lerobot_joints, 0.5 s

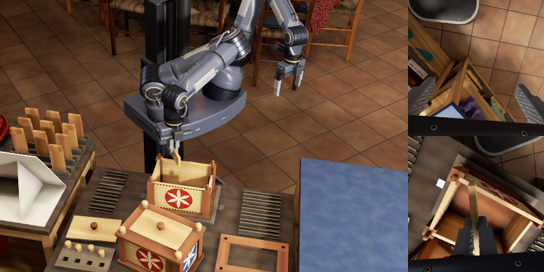R joints -52 72 -112 128 -121 -76 115, 310 -300 213, 0 -1 -100, 26 97 -1, 7. L joints -6 1 -1 120 -22 63 16, 332 240 282, 0 0 -100, 0 100 0, 110. Torso joints 478. Base. Camera 1396 -1118 1350, -59 52 -62, 63 77 4
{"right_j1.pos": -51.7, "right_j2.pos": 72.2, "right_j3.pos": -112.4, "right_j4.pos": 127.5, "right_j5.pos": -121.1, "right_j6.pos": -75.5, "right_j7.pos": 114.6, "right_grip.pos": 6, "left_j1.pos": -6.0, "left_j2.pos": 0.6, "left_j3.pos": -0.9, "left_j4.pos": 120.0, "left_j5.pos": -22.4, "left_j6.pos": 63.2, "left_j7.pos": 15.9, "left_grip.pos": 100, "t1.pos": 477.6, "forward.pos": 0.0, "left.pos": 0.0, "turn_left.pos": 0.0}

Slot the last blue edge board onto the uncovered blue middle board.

{"right_j1.pos": -51.5, "right_j2.pos": 84.7, "right_j3.pos": -109.2, "right_j4.pos": 109.8, "right_j5.pos": -111.4, "right_j6.pos": -88.3, "right_j7.pos": 162.1, "right_grip.pos": 0, "left_j1.pos": -6.0, "left_j2.pos": 0.4, "left_j3.pos": -0.9, "left_j4.pos": 119.8, "left_j5.pos": -22.2, "left_j6.pos": 63.5, "left_j7.pos": 15.8, "left_grip.pos": 100, "t1.pos": 476.2, "forward.pos": 0.0, "left.pos": 0.0, "turn_left.pos": 0.0}
